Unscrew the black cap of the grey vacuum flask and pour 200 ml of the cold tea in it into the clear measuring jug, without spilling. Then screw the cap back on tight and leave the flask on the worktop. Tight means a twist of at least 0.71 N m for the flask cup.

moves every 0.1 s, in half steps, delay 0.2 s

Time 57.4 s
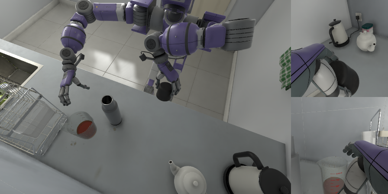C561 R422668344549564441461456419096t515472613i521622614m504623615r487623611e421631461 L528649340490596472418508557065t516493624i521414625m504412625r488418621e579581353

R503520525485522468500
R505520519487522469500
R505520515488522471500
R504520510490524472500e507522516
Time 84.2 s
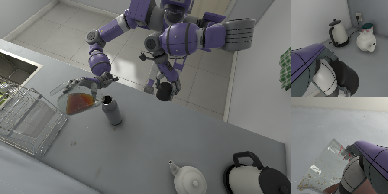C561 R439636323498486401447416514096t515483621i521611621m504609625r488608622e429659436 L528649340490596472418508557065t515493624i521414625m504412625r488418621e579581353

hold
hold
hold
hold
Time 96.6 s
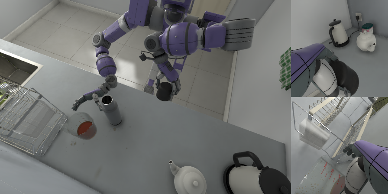C561 R427687331495507400400500505096t514472614i521622613m504623615r488623611e434671445 L528649340490596472418508557065t515493624i520414625m505412625r488418621e579581353

hold
Lt506438477i499537491r502509499
hold
hold
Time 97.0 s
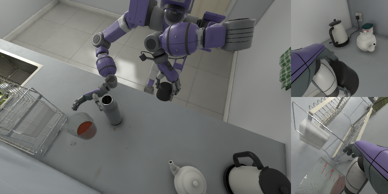C561 R427687331495507400400500505096t514472614i521622613m504623615r488623611e434671445 L528649340490596472418508557065t515493624i520414625m505412625r488418621e579581353

hold
hold
hold
hold
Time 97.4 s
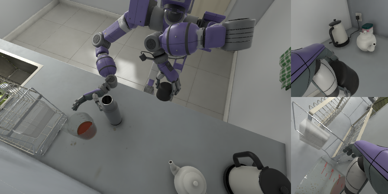C561 R427687331495507400400500505096t514472614i521622613m504623615r488623611e434671445 L528649340490596472418508557065t515493624i521414625m505412625r488418622e579581353

hold
hold
hold
hold
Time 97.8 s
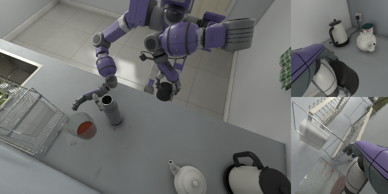C561 R427687331495507400400500505096t514472614i521622613m504623615r488623611e434671445 L528649340490596472418508557065t515493624i521414625m505412625r488418622e579581353

hold
hold
R504498521t501501501m500499501r500499501
R511494543498500499500t501505504i500494505m500493505r500493505
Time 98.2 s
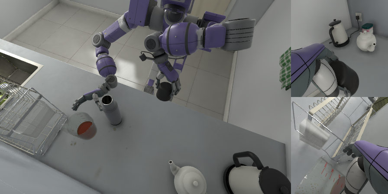C561 R427687331495507400400500505096t514472614i521622613m504623615r488623611e434671445 L528649340490596472418508557065t515493624i521414625m505412625r488418622e579581353

R523490561496498500500t501512507i500489508m500488508r500488508
R538484567493498501500i500488508m500488508r500488508
R557480557491496501500i500491505m500493504r500495503e495492533
R573478542489496500500t500503502i500493504m500495503r500495502e502504516
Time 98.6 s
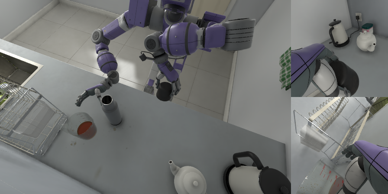C561 R431685342496504400400500504096t515482620i521612621m504612623r488612619e432668454 L528649340490596472418508557065t515493624i521414625m505412625r488418622e579581353

R585478525489496500500t500503502i500496502e513522499
R591480511489496500500t500501500i500496501m500495501e523536486
R587484498489496500500t500518503i500487504m500492501r500499501e530542473
R580488489491496501500t500502501i500501500m499500500
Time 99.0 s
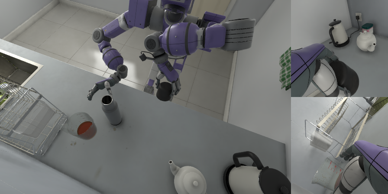C561 R448680348499498400400500501096t515486622i521605624m504606625r488607621e434672455 L528649340490596472418508557065t515493624i521414625m505412625r488418622e579581353

R562492484494496500500m500503500
R546496486496498500500
R527498492
R510500496498500499500 Lt507438477m500521495
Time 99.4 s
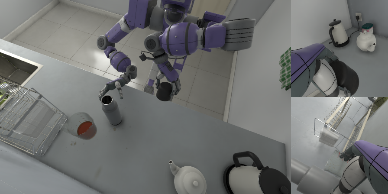C561 R461678346501493400400500499096t515488623i521605624m504606626r488607622e440679449 L528649340490596472418508557065t515493624i521414625m505412625r488418622e579581353

hold
hold
hold
L500498500
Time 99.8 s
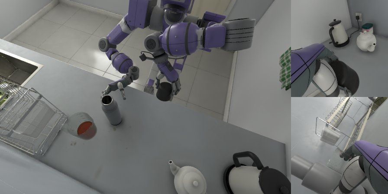C561 R463678345501492400400500499096t515488623i521606624m504606625r488607622e441680448 L528649340490596472418508557065t517493624i520414625m504412625r488418622e579581353

R499502502 L500494500
Re499488502 L500486500e501494498
R500502500e504480501 L501478503e502492494
Re507474503 L500472500e503490493
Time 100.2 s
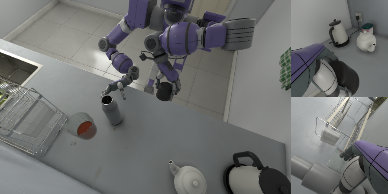C561 R462678345501492400400500499096t515488623i521606624m504606625r488607622e441680448 L528647340490596472418508557065t517493624i520414625m503413625r488418622e580580353

R502506501e509474504 L500470500500500500500e503490493
Re511470504 L500464500t504438477m502520496r501509499e502484494
R500504500e514466503 L499458502498500499500e503478497
Re516462504 L500456500e504474500
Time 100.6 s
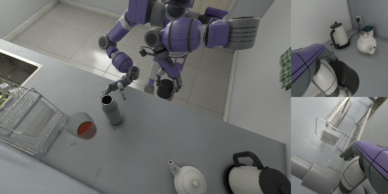C561 R462678345501492400400500499096t515488623i521606624m504606625r488607622e443674449 L528641340490595472418508557065t517493624i520414625m504412625r488418622e580578352

Re518462503 L500458500e506474500
Re518460503 L502456501499500502500e507472503
Re521460502 L502454501e507472505
Re521460502 L502458501e506476507
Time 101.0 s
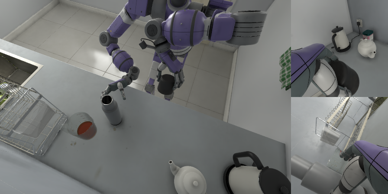C561 R462678345501491400400500499096t515488623i521606624m504606625r488607622e446666449 L528631340490595471418509557065t517493624i520414625m504412625r488419622e581572352

Re522460500 L500460500e505478509
R499500502e521466502 L500468500e504482510
Re519470501 L500472500t503438477e504484510
R500498500e515476500 L500478500e503486510
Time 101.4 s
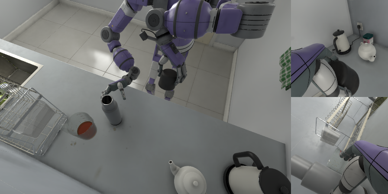C561 R462678345501491400400500499096t515488623i521606624m504606625r488607622e451658449 L529623340490595471418509557065t517493624i520414625m504412625r488419622e583567354

Re512482498 L498484499503500499500e503490510
R500500500 Le500498504
L498498499
L500500500
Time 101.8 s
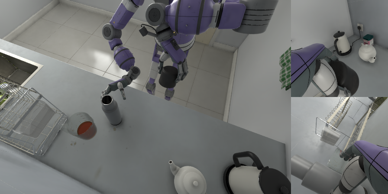C561 R462678345501492400400500499096t515488623i521606624m504606625r488607622e454655449 L528620340490596472418508557065t515493624i520414625m504412625r488418622e583565355

hold
hold
L500498500
hold
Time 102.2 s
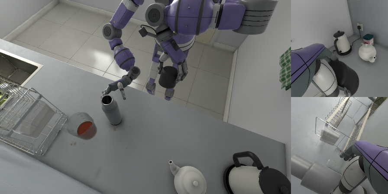C561 R462678345501492400400500499096t515488623i521606624m504606625r488607622e454654449 L528620340490596472418508557065t515493624i520414625m504412625r488418622e583566355

hold
hold
hold
hold
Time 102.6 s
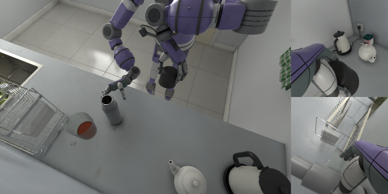C561 R462678345501492400400500499096t515488623i521606624m504606625r488607622e454654449 L528620340490596472418508557065t515493624i520414625m504412625r488418622e583566355

hold
hold
hold
hold
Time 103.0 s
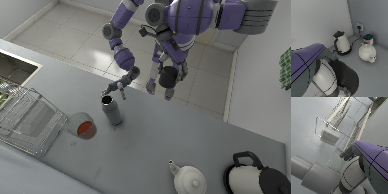C561 R462678345501492400400500499096t515488623i521606624m504606625r488607622e454654449 L528620340490596472418508557065t515493624i520414625m504412625r488418622e583566355

hold
hold
hold
hold
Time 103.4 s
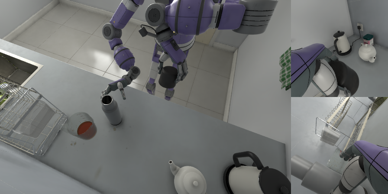C561 R462678345501492400400500499096t515488623i521606624m504606625r488607622e454654449 L528620340490596472418509557065t515493624i520414625m504412625r488418622e583566355

R500500478
R498500456
R498498436
R497498432
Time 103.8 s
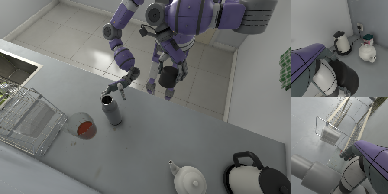C561 R462678341501492400400500499096t515488623i521606624m504606625r488607622e455655446 L528620340490595472418509557065t515493624i520414625m504412625r488418622e583566355

R498498435
R499500439
R499500448e523494453
R501500455e519492458
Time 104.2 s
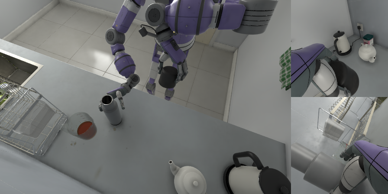C561 R462678328501492400400500499096t515488623i521606624m504606625r488607622e461655436 L528620340490595472418509557065t515493624i520414625m504412625r488418622e583566355

R500498468
R500500478
R500498489
hold
